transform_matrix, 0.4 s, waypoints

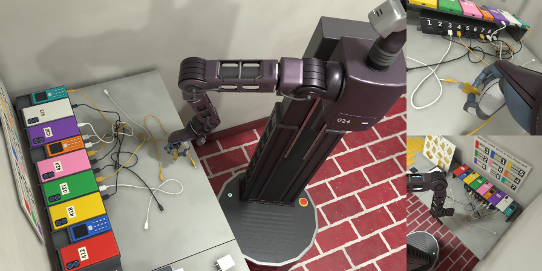R 79 -490 68, 38 2 -93, -17 -98 -9, 6, tips 15 26 90, 15 50 92, 5 38 53, -8 36 48, -18 35 43. Base. Camera 853 -526 1450, -53 8 -84, -5 99 12
matrix: 0.910 -0.172 0.376 0.079 -0.192 -0.981 0.017 -0.490 0.366 -0.088 -0.926 0.068; gripper: 0.006; thumb: 0.015 0.026 0.090; index: 0.015 0.050 0.092; middle: 0.005 0.038 0.053; ring: -0.008 0.036 0.048; little: -0.018 0.035 0.043
base: 0.000 0.000 0.000

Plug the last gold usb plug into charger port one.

matrix: 0.826 -0.455 0.332 0.069 -0.451 -0.888 -0.095 -0.488 0.338 -0.071 -0.938 0.067; gripper: 0.000; thumb: 0.016 0.030 0.088; index: 0.016 0.046 0.090; ring: -0.009 0.035 0.047; little: -0.017 0.034 0.044
